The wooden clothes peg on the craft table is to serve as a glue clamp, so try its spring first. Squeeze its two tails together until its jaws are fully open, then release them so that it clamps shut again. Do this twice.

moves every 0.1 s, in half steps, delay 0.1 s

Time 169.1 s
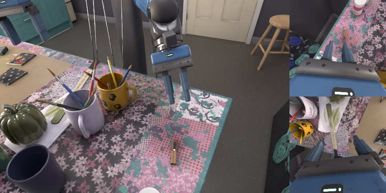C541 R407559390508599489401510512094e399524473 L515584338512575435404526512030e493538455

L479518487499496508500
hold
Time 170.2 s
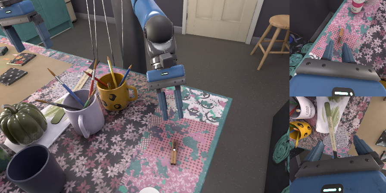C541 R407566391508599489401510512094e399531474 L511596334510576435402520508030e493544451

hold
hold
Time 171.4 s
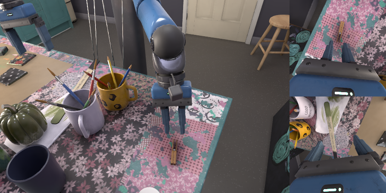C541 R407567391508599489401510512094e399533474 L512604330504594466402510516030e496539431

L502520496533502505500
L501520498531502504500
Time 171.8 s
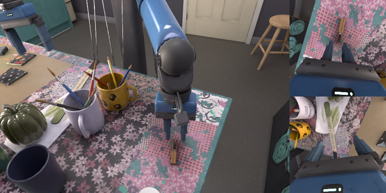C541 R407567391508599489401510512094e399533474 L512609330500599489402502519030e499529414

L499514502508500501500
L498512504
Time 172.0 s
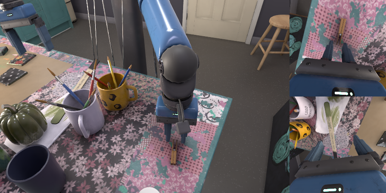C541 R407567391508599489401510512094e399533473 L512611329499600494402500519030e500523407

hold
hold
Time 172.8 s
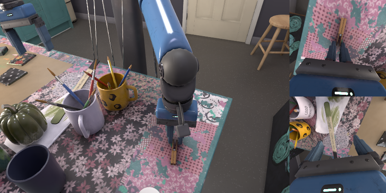C541 R407567391508599489401510512094e399533473 L512612330499600495402500519012e500521405

hold
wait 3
L499498502500500500515
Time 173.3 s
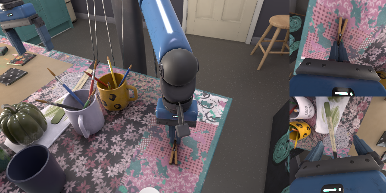C541 R407567391508599489401510512094e399533473 L512612330499600495402500519006e500521405

hold
hold
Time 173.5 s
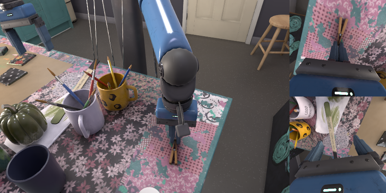C541 R407567391508599489401510512094e399533473 L512612330499600495402500519006e500521405

hold
hold
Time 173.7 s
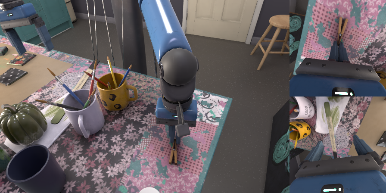C541 R407567391508599489401510512094e399533473 L512612330499600495402500519011e500521405

hold
hold
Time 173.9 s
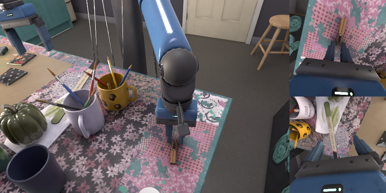C541 R407567391508599489401510512094e399533473 L512612330499600495402500519021e500521405

hold
L502500501500500500479
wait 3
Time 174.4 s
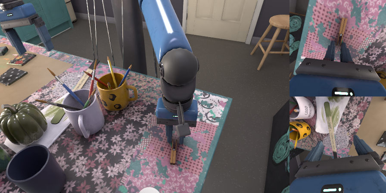C541 R407567391508599489401510512094e399533473 L512612330499600495402500519021e500521405

hold
hold
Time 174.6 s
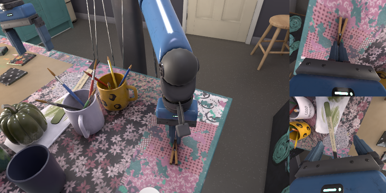C541 R407567391508599489401510512094e399533473 L512612330499600495402500519006e500521405

hold
hold
L500498500500500500524
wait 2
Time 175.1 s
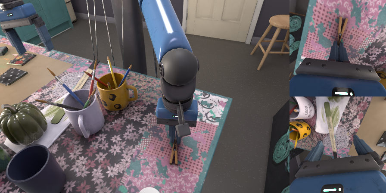C541 R407567391508599489401510512094e399533473 L512612330499600495402500519006e500521405

L500500500
hold
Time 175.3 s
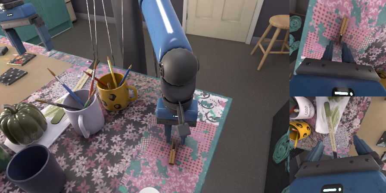C541 R407567391508599489401510512094e399533473 L512612330499600495402500519030e500521405

hold
L500490500496500498500
L499474502490500498500
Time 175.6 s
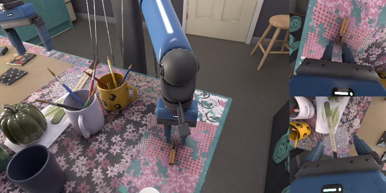C541 R407567391508599489401510512094e399533473 L512612330499600495402500519030e500521405

L498460506484500497520
L499450508476500496500
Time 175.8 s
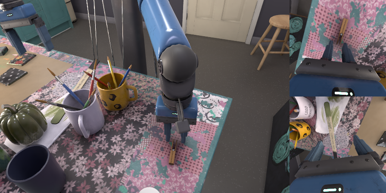C541 R407567391508599489401510512094e399533473 L512609330500600491402502519030e500526410

L499446513472500495540
L497444516472500495540
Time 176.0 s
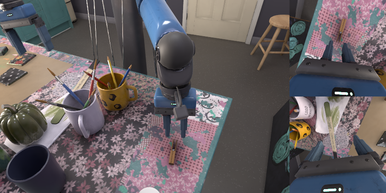C541 R407567391508599489401510512094e399533473 L512604330502598482402505519030e498532419

L497446518469500496540
L496452520467500495540
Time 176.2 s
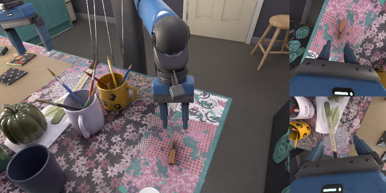C541 R407567391508599489401510512094e399533473 L512599332503597474402508518041e496538428

L497456523467500495531
L497458523467500495500
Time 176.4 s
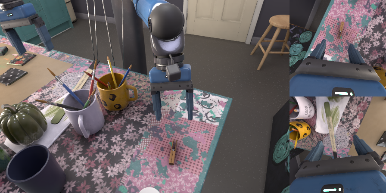C541 R407567391508599489401510512094e399533473 L511593334505593463402512517070e495542437

L497462523468500493500
L496472520472500495500
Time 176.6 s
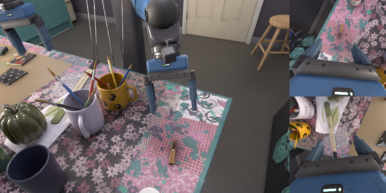C541 R407567391508599489401510512094e399533473 L511587337508586449403517515094e494545446

L498480514479500498500
L500490506490500498500
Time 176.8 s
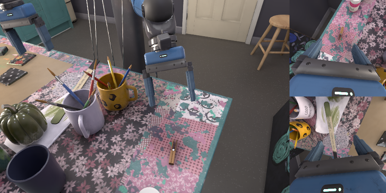C541 R407567391508599489401510512094e399533473 L510584339510579440403521513094e492546453

hold
hold
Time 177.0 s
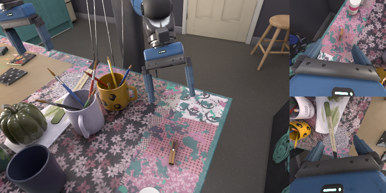C541 R407567391508599489401510512094e399533473 L510582340510577436403523512094e492547456

hold
hold
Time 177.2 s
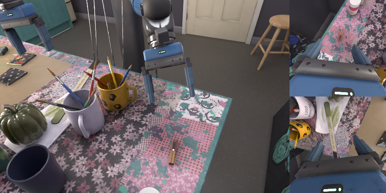C541 R407567391508599489401510512094e399533473 L510583340510577436403523512094e492547456

hold
hold
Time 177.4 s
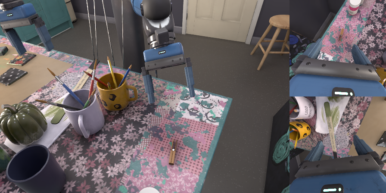C541 R407567391508599489401510512094e399533473 L510583340510577436403523512094e492547456

hold
hold
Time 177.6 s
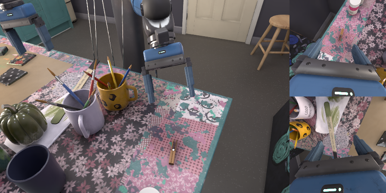C541 R407567391508599489401510512094e399533473 L510583340510577436403523512094e492547456

hold
hold
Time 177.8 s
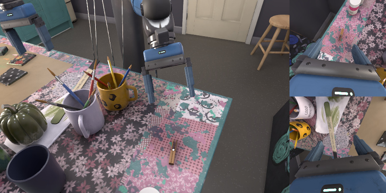C541 R407567391508599489401510512094e399533473 L510583340510577436403523512094e492547456

hold
hold
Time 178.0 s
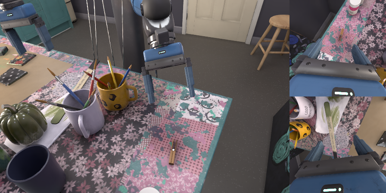C541 R407567391508599489401510512094e399533473 L510583340510577437403523512094e492547456

done
